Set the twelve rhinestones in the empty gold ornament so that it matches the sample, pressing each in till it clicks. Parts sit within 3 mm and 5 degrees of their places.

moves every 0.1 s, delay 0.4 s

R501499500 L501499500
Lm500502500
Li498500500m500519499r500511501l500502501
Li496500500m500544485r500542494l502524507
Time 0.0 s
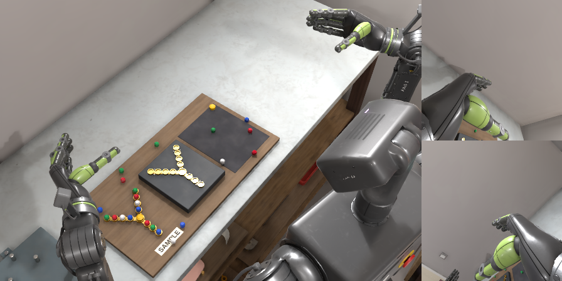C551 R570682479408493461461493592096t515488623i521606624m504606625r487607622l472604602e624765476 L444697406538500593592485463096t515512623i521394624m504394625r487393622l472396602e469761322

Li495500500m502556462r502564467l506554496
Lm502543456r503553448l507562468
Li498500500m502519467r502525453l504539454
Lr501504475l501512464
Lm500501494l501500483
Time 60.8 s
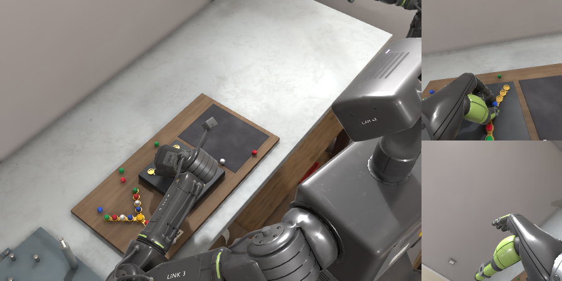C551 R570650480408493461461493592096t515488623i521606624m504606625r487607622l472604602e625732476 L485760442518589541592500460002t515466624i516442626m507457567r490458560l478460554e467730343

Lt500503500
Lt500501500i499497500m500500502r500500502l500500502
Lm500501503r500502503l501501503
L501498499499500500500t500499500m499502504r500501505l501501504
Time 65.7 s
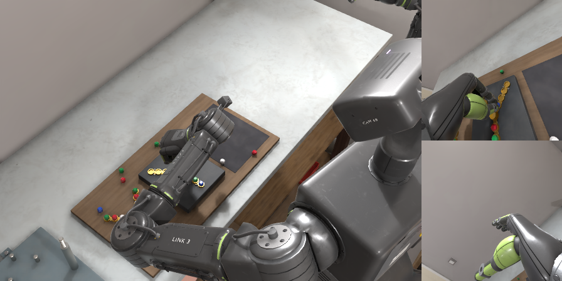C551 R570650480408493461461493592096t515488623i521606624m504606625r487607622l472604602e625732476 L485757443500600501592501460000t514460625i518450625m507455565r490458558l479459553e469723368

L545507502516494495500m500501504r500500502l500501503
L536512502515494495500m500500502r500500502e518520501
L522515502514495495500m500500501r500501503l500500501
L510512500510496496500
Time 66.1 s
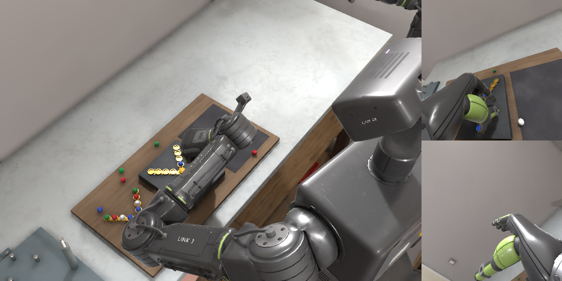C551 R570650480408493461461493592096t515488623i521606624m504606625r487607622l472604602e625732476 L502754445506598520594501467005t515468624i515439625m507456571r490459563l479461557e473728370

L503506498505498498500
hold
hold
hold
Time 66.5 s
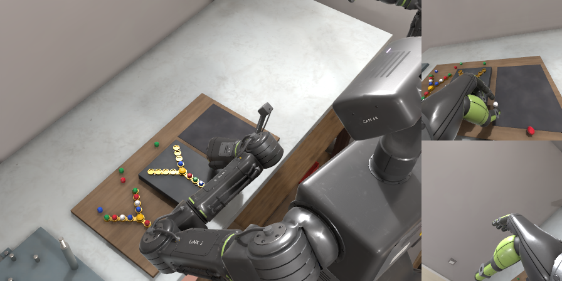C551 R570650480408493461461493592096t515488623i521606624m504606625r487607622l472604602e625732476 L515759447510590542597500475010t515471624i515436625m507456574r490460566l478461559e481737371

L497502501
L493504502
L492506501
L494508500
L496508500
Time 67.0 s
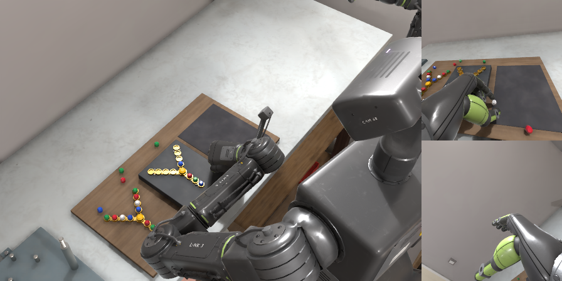C551 R570650480408493461461493592096t515488623i521606624m504606625r487607622l472604602e625732476 L516760447511589544597500476010t515471624i515435625m507456575r490460566l478461559e482739369

L497507500
L499505499
L500505498
hold
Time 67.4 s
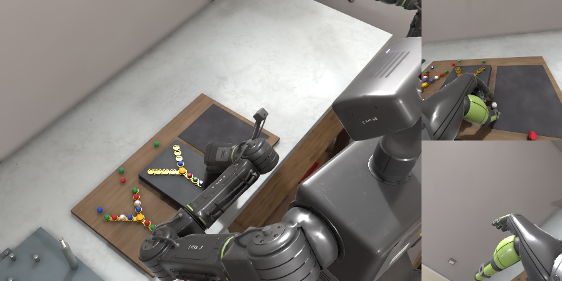C551 R570650480408493461461493592096t515488623i521606624m504606625r487607622l472604602e625732476 L513763448511589544597500476010t515471624i515435625m507456575r490460566l478461559e481739367

L500503499
Lt498501500
hold
hold
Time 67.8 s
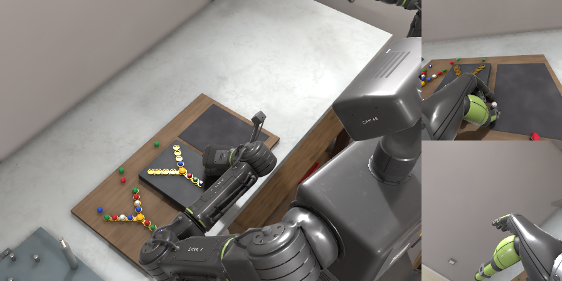C551 R570650480408493461461493592096t515488623i521606624m504606625r487607622l472604602e625732476 L512765448511589544597500476010t516471624i515435625m507456575r490460566l478461559e481740366

L500500500t497501501
L500499500t498497500i501504500
L500498499
Lt500495500i501504500
Lt500496500i500504500
Lt500496500i500504500
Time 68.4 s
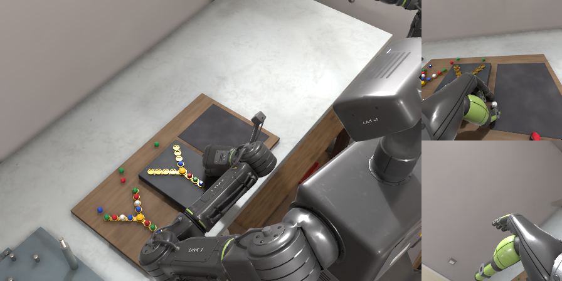C551 R570650480408493461461493592096t515488623i521606624m504606625r487607622l472604602e625732476 L512765448511589544597500476009t516470624i515435625m507456575r490460566l478461559e481740366

Lt500496500i500504500
Lt500498499i500502499
Lt501494498i501506498m500500497r500500498l501500498
Lr500500497
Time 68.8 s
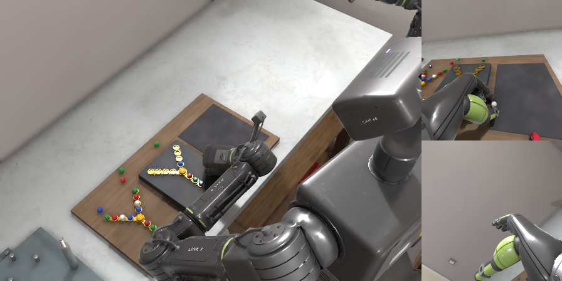C551 R570650480408493461461493592096t515488623i521606624m504606625r487607622l472604602e625732476 L512765448511589544597500476003t515467624i516440625m507456575r490460566l478461559e481740366

Lt501493498i501506498m500500497l501500497
Li501506498m500500497r500500497
Lm500500497r500500497l500500498
Lt500493498m500500497l500500498
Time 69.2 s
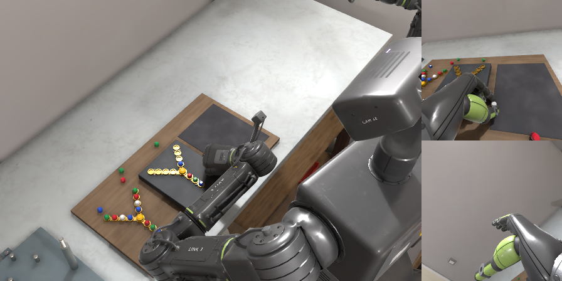C551 R570650480408493461461493592096t515488623i521606624m504606625r487607622l472604602e625732476 L512765448511589544597500476002t515466624i516441625m507456574r490460566l479461559e481740366

L499497499m500500497r500500497l500499498
L495489498m500500497l500499498e494493502
L489480497m500500497r500499498
L475476494
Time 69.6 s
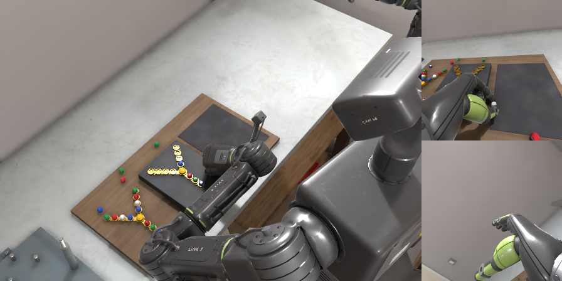C551 R570650480408493461461493592096t515488623i521606624m504606625r487607622l472604602e625732476 L512765448511589544597500476001t515465624i516442625m507456570r490460562l479461556e481740366

L460478492m500500498r500499499l500499499
L453485491e475482472
L452493490r499499499e477483469
L462500492e485489473
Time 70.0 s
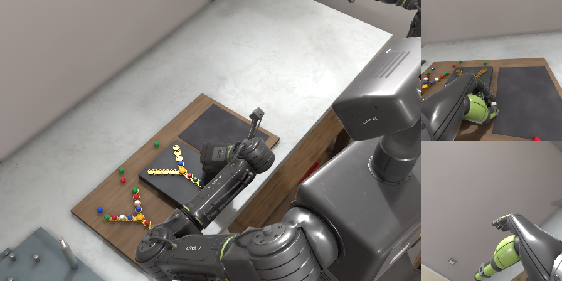C551 R570650480408493461461493592096t515488623i521606624m504606625r487607622l472604602e625732476 L510761448511589544597500476001t515465624i516442625m507456566r490460559l479460554e479738366

L475504494
L487504497
hold
hold
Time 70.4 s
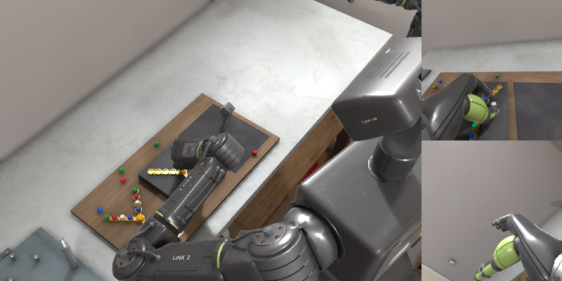C551 R570650480408493461461493592096t515488623i521606624m504606625r487607622l472604602e625732476 L491755444511589544597500476001t515465624i516442625m507456565r490459558l478459553e469730355

hold
L501500504
L502501510
L502503510
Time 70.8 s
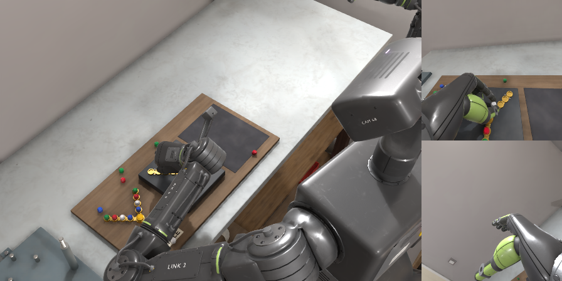C551 R570650480408493461461493592096t515488623i521606624m504606625r487607622l472604602e625732476 L484756443511589544597500476001t515465624i516442625m507456565r490458558l478459553e467729350

L501504506
L500504502
L500504499
L500504498
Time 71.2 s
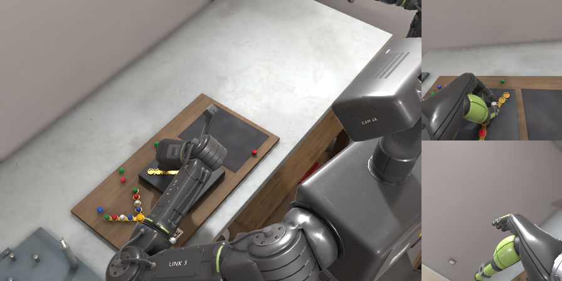C551 R570650480408493461461493592096t515488623i521606624m504606625r487607622l472604602e625732476 L484757446511589544597500476001t515465624i516442625m507456565r490458558l478459553e468730352

L500503499
hold
L500500499
hold
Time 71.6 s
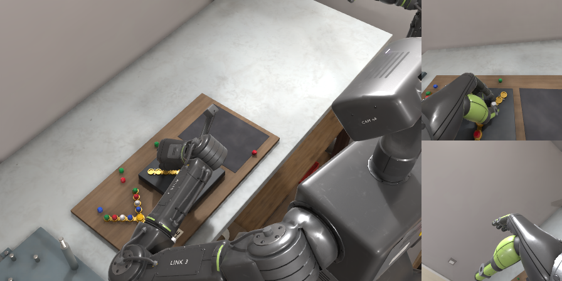C551 R570650480408493461461493592096t515488623i521606624m504606625r487607622l472604602e625732476 L485759447511589544597500476001t515465624i516442625m507456565r490458558l478459553e469731353

hold
Lt501495499i500505499
Lt500498500i500502500
Lt500501500i500499500
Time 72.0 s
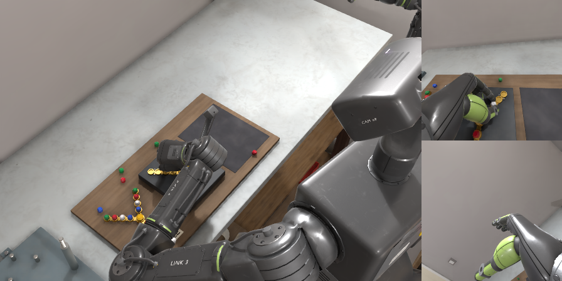C551 R570650480408493461461493592096t515488623i521606624m504606625r487607622l472604602e625732476 L485760447511589544597500476001t515465624i516442625m507456565r490458558l478459553e469731353

Lt500503500i500497500
hold
hold
Lt500501500m500500502r500500502l500500502
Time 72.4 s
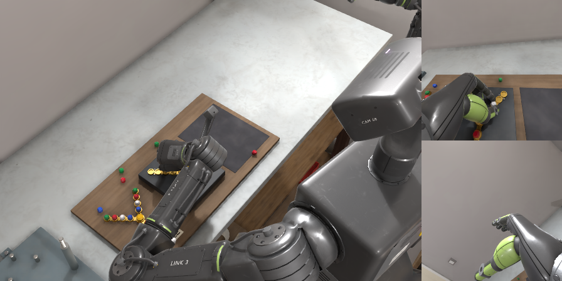C551 R570650480408493461461493592096t515488623i521606624m504606625r487607622l472604602e625732476 L485760447511589544597500476002t515465624i516441626m507456565r490458558l478459553e469731353

Lt500501500i500499500m500501505l500501504
Lt500501500m500501504r501503504l500501503
Lr501502504
L500498499t500501500m499500502l500500502
L500494499495500501500r500500502
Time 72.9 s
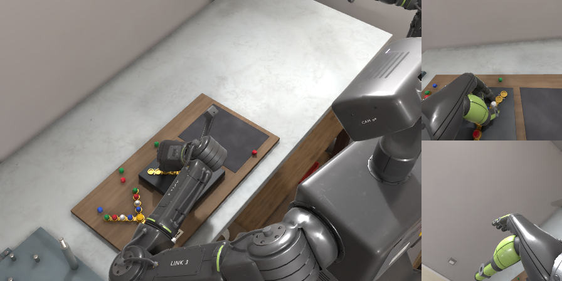C551 R570650480408493461461493592096t515488623i521606624m504606625r487607622l472604602e625732476 L485760447511589544597500476005t515468624i516439626m507456565r490458558l478459553e469731353

L500489499490500503500t500496500i500505500m499500505r499499503l501501503
L500489500488500503500
L501492501486500503500i500506500r500499502
L501495502485500503500t500496500i500506500
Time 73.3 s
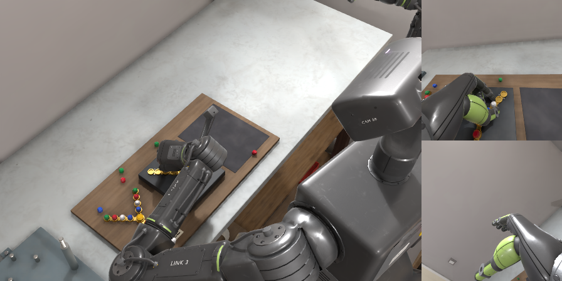C551 R570650480408493461461493592096t515488623i521606624m504606625r487607622l472604602e625732476 L485760447511589544597500476006t515469624i516438626m507457569r491461563l478460556e469731353

L501497502486500504500t500496500i501506500e503488525
L501499501486500504500i501506499
L501500501486500503500t500496500
L500503501490500502500t500496500
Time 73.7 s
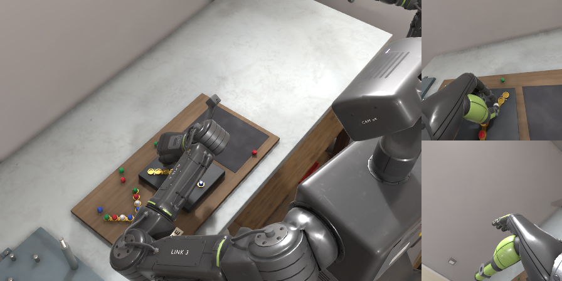C551 R570650480408493461461493592096t515488623i521606624m504606625r487607622l472604602e625732476 L484757447507596527597500476001t515465624i516442626m506457574r490460566l479461559e469727362

L500505500494500502500t500496500i500501500
L500510499t500497499i500503499
L499513499t501494498i501507498m501500498r500500498l500500498
L500513498t501493497i501508497m501500497r500500497
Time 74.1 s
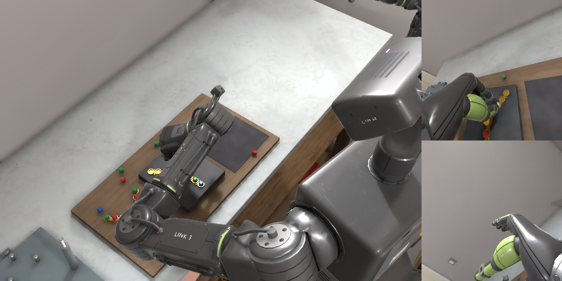C551 R570650480408493461461493592096t515488623i521606624m504606625r487607622l472604602e625732476 L484757447501600506597500476000t515462624i517449625m506457574r490460566l479461559e471723372

Ll501500497
Lm500500497r500500497
L501511497m500500497r500500497l501499498
L501509497m500500497l500500498
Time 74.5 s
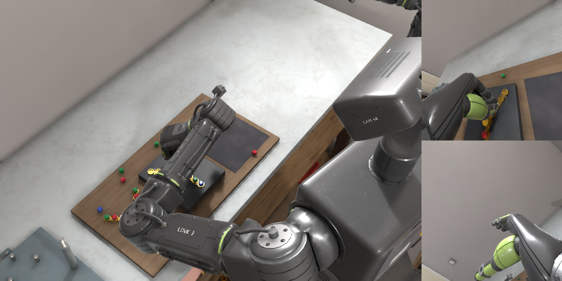C551 R571650480408493461461493592096t515488623i521606624m504606625r487607622l472604602e625732476 L484759448499600501597501476000t515461625i517449625m506457574r490460566l479461559e472723375

L501501497m500500497r500500497l500500498
L499491496t501494498i501505498
L486486490505498498500t500498500i500502500m500500501r500499500l500499500
L471486482512496498500t500507500i499491500m500500504r500500502l500500502e480496465
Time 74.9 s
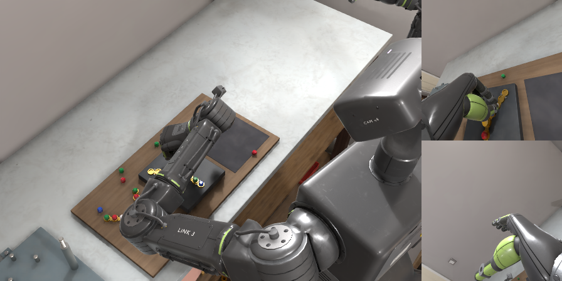C551 R571650480408493461461493592096t515488623i521606624m504606625r487607622l472604602e624732476 L484759448499600501597502476000t515461624i517449625m507457570r490460562l479461556e472723375

L460492476515495498500t500511500i498484501m500500506
L453498473517494497500r500500502
L451505474518494497500i499492500r500500502l500500502
L453510477517494498500m500500502e493499442
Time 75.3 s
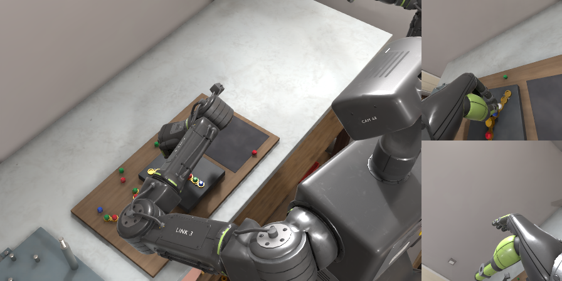C551 R570650480408493461461493592096t515488623i521606624m504606625r487607622l472604602e625732476 L481756447500600503597501478000t515460624i517449625m507457567r491460560l479460554e471722372

L465513484516494498500r499500502l500500502
L477514490514494498500r499500502l500500502
L489509495508497499500
L497502498r500500502
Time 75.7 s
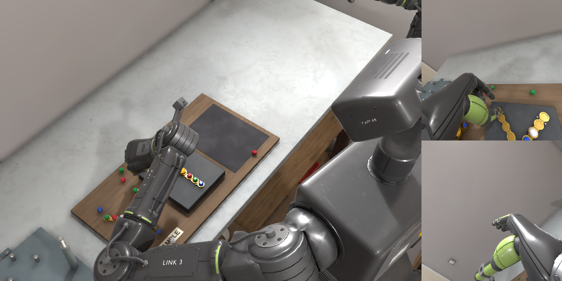C551 R570650479408493461461493592096t515488623i521606624m504606625r487607622l472604602e625732476 L462755437503596527599501486010t515471624i515435626m507457573r491460562l479461556e463723347

hold
hold
L499502500
L496505501
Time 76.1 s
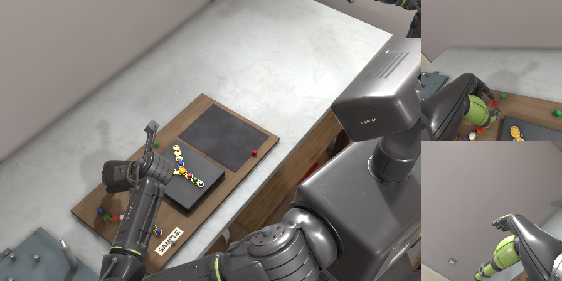C551 R570650480408493461461493592096t515488623i521606624m504606625r487607622l472604602e625732476 L451760433503589545600500493010t515471624i515435625m507457574r490460565l478461559e463723333

L494507500
L495507500
L496507500
L498507500
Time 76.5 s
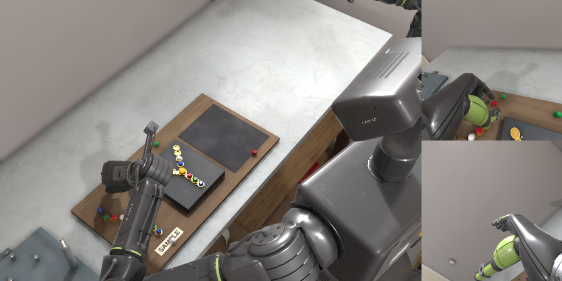C551 R570650480408493461461493592096t515488623i521606624m504606625r487607622l472604602e625732476 L451761433503589545600500493010t515471624i515435625m507457574r490460566l478461559e463723333

L499505499
L500504499
hold
hold
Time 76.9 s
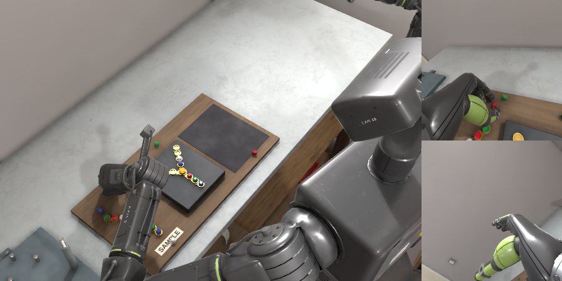C551 R570650480408493461461493592096t515488623i521606624m504606625r487607622l472604602e625732476 L448765433503589545600500493010t515471624i515435625m507457574r490460566l478461559e464724333

hold
Lt500496500i501505500
L500500499
Li500505500
Lt499496500i500505500
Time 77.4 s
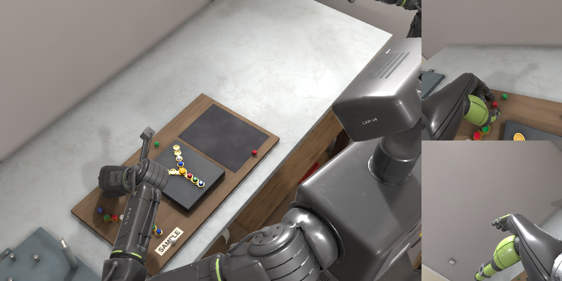C551 R570650480408493461461493592096t515488623i521606624m504606625r487607622l472604602e625732476 L448766433503589545600500493010t515471624i515435625m507457574r490460566l478461559e464725333

Lt499496500i500505500
Li500505500
Lt499498499i500502499
L500500499t500494498i501506498m500500498r500500499l501500499
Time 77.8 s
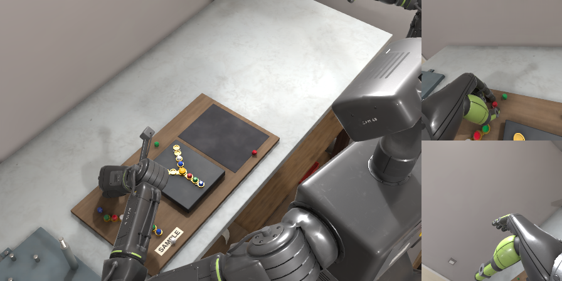C551 R570650480408493461461493592096t515488623i521606624m504606625r487607622l472604602e625732476 L448766433503589545600500493005t516468624i516440625m507457574r490460566l478461559e464725333

L501498500t500492497i501507497m500500497r500500497l501500497
L504489501500501500500t500492498
L509478503500503500500t500494498i501506498m500500497r500500497
L521472508500506501500t501496499i501504499m500500497r500500497l500500498e495492508
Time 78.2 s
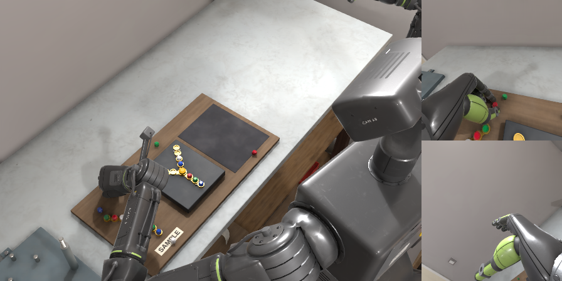C551 R570650480408493461461493592096t515488623i521606624m504606625r487607622l472604602e625732476 L448766433503589545600500493003t516468625i516443626m507457574r490460566l478461559e464725333

L534473513500508500500m500500497e496495515
L542480517500509500500m500500497r500499498l500499499e500501521
L545487518500510500500e503505524
L545495518500509500500e506508526
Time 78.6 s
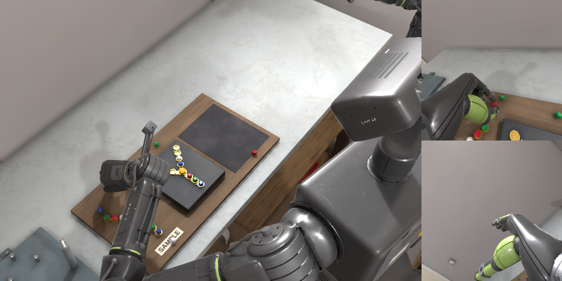C551 R570650480408493461461493592096t515488623i521606624m504606625r487607622l472604602e625732476 L451760434504589545600500490002t515467624i516443625m507456571r490460563l479460556e464724333

L543501517500508500500e508510526
L534506513500507500500
L522510509500505500500
L510507504
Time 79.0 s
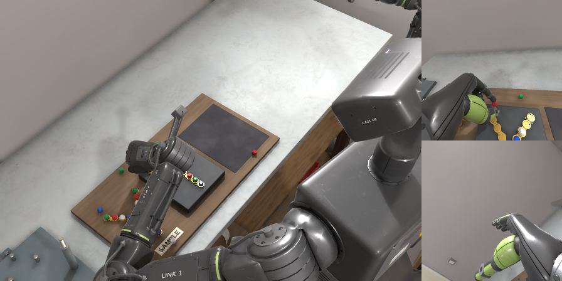C551 R570650480408493461461493592096t515488623i521606624m504606625r487607622l472604602e625732476 L469753442510589544597500476002t515467624i516443626m507456568r490459560l479460555e463724342

L503501500
hold
hold
L500501504
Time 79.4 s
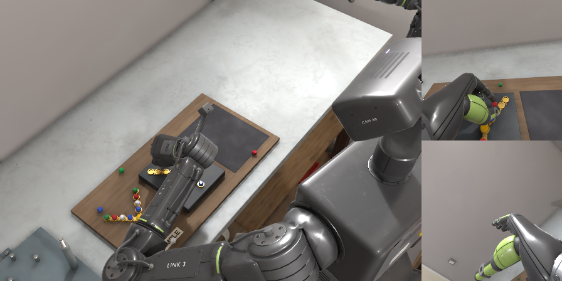C551 R570650480408493461461493592096t515488623i521606624m504606625r487607622l472604602e625732476 L482756448514589543595500468002t515467624i516443626m507456567r490459560l479459555e467728350

L501502508
L501503508
L500504505
L500505502t502496500i500504499m500500501
L500504499
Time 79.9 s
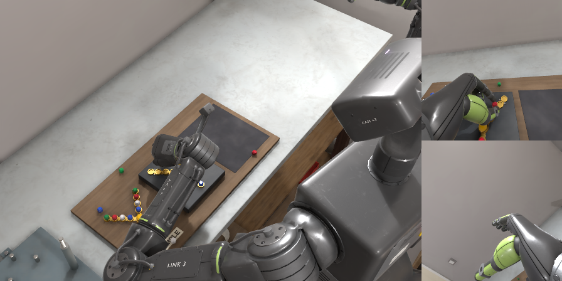C551 R570650480408493461461493592096t515488623i521606624m504606625r487607622l472604602e625732476 L483757449514589543595500468002t515467624i516443626m507456567r490459560l479459555e467729351

L500503498
L500503499
L500502499
hold
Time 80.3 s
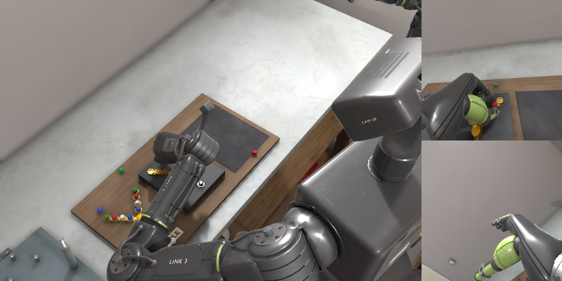C551 R570650480408493461461493592096t515488623i521606624m504606625r487607622l472604602e625732476 L483759452514589543595500468002t515467624i516443626m507456568r490459560l479459555e468730353

hold
hold
Lt500498499i500502499
Lt499500500i500501500
